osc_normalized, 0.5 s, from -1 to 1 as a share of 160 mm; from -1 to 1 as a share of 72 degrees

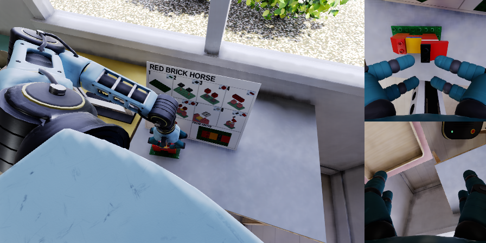R 259 -440 449, 0 0 -100, 0 100 0, 112, tips 19 -66 131, 19 66 131, -19 66 131, -19 -66 131. L 265 246 115, 0 1 -100, 51 -86 -1, 24, tips 19 19 109, 19 -21 110, -19 -17 110, -19 16 110. Base. Head 40 60. Camera 102 42 721, 38 32 -87, 64 -77 0

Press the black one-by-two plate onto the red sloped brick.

[0.000, 0.003, 0.001, 0.000, 0.000, 0.000, -1.00, 0.000, 0.000, 0.000, 0.000, 0.000, 0.000, 0.000, 0.000, 0.000, 0.000, 0.000, 0.000, 0.103, 0.629, 0.340, -0.006, -0.004, 0.000, -0.01, 0.000, 0.040, 0.028, 0.000, -0.025, 0.010, 0.000, -0.035, 0.028, 0.000, 0.035, 0.028, 0.000, 0.000, 0.000, 0.000, 0.000]
